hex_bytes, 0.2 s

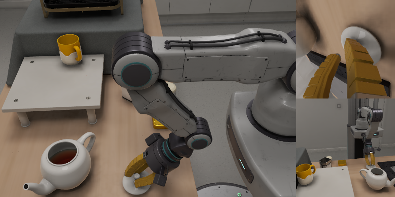R -36 718 447, -66 75 -4, 75 66 4, 20. Camera 753, 0 68 74, 100 -1 0

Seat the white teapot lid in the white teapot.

80776A788800800800FBA
